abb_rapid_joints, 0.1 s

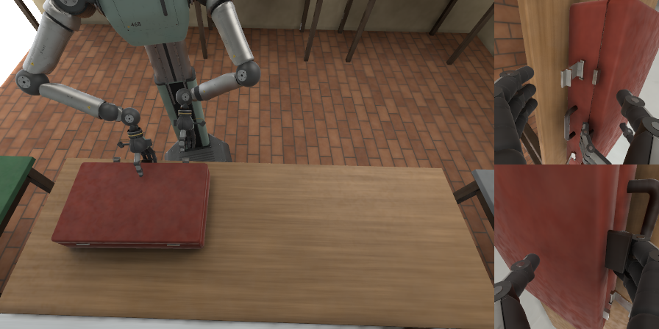R joints 35 50 -82 114 -13 -65 -71, 475 -174 124, 57 -1 -82, -80 20 -56, 94, tips 0 -57 145, 23 55 147, 0 55 147, -23 55 147. L joints 56 19 -137 110 56 -74 -113, 399 13 119, 69 -18 -71, 68 -18 71, 102, tips 0 61 145, 23 -59 147, 0 -59 147, -23 -60 147. Torso joints 935. Base. Camera 1129 145 1100, -50 12 -86, 22 98 1
T_ROB_R: MoveAbsJ [34.7,49.5,-82.3,114.4,-13.0,-65.3,-71.5], vmax, fine, tool0;
T_ROB_R: g_MoveTo 94.3;
T_ROB_R: Set_thumb [0.0,-56.9,145.2];
T_ROB_R: Set_index [23.0,55.1,146.8];
T_ROB_R: Set_middle [0.0,55.1,146.8];
T_ROB_R: Set_ring [-23.0,55.1,146.6];
T_ROB_L: MoveAbsJ [55.6,19.5,-136.7,110.1,55.7,-74.2,-112.7], vmax, fine, tool0;
T_ROB_L: g_MoveTo 102.1;
T_ROB_L: Set_thumb [0.0,60.7,145.1];
T_ROB_L: Set_index [23.0,-59.1,146.5];
T_ROB_L: Set_middle [0.0,-59.1,146.5];
T_ROB_L: Set_ring [-23.0,-59.5,146.9];
Set_torso [934.7];
Set_base [0.0,0.0,0.0];

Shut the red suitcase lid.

T_ROB_R: MoveAbsJ [32.9,48.8,-78.3,113.0,-19.0,-63.5,-68.5], vmax, fine, tool0;
T_ROB_R: g_MoveTo 76.9;
T_ROB_R: Set_thumb [0.0,-57.0,145.1];
T_ROB_R: Set_index [23.0,51.9,147.6];
T_ROB_R: Set_middle [0.0,48.1,148.1];
T_ROB_R: Set_ring [-23.0,54.7,146.2];
T_ROB_L: MoveAbsJ [55.5,19.5,-136.6,110.1,55.6,-74.1,-112.7], vmax, fine, tool0;
T_ROB_L: g_MoveTo 102.3;
T_ROB_L: Set_thumb [0.0,60.6,145.0];
T_ROB_L: Set_index [23.0,-59.4,146.4];
T_ROB_L: Set_middle [0.0,-58.6,146.4];
T_ROB_L: Set_ring [-23.0,-59.4,146.9];
Set_base [-0.2,0.0,0.0];
